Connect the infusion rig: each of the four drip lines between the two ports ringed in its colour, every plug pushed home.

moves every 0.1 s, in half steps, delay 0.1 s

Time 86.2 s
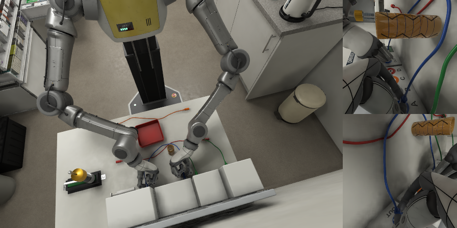C564 R464721268491561421588542522000t518538622i519560623m507548568r489547560e375660344 L504720278521562424596500527002t517467622i520445623m507451568r489454560e562660391

R503500495504502500500t504534481 L500498491505498503500t506464481
R502500492t504534481 L501498489t506464481m500500499
R503500490t504535481 L502500488t506464481
R503502490t504534481 L502500488t506464481
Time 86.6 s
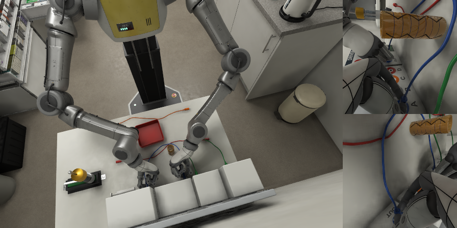C564 R464721267489563423588542522000t518538622i519560623m507548568r489547560e376659343 L504720278521564427596500528002t517466623i520445623m507451568r489454560e562659390

R504502488t504534481 L503500486t506464481
R503502490t504535481 Lt506464481
Rt504535481 Lt504465481i507530475
Rt504535481 Lt504465481
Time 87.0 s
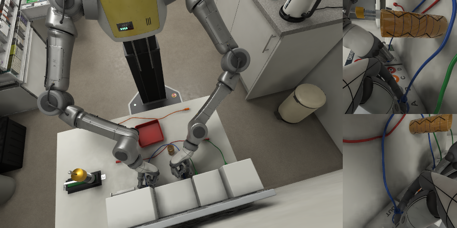C564 R464720266489563423588542522000t518538622i519560623m507548568r489547560e377659342 L504720278521564427596500528002t517466623i520445623m507451567r489454560e562658389

Rt504534480 Lt504465481
Rt504534480 Lt504464481
R501502494t504534481i507471479 L502500488503500499500t504464481
R502502492t504535481 L501500485504496500500t504464481
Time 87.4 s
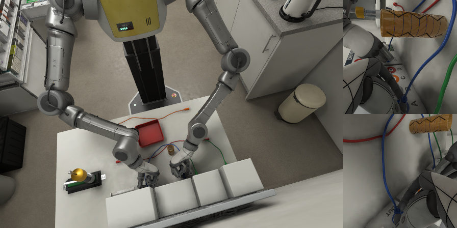C564 R464720266489563423588542522000t518538622i519560623m507548568r489547560e377659342 L504720278522565427596500528002t517466623i520445623m507451567r489454560e562658389

R501504489t504535481 L501500485506494501500t504465481
R502504488t504534481 L502500483t504465481
R503504486t504534481 L503502481t504464481
Rt504534481 L505504482t504465482
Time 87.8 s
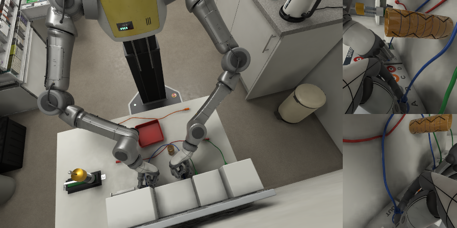C564 R464720266489563423588542522000t518538622i519560623m507548568r489547560e377659342 L504720277524567429595500531002t517466623i520445623m507451567r489454560e561656387

Rt504534482i507470477 Lt504465481
Rt504534482 Lt505465481i507527477
Rt504534482 Lt504466482i505522481
Rt505534482 L500502496t504469484i506523480
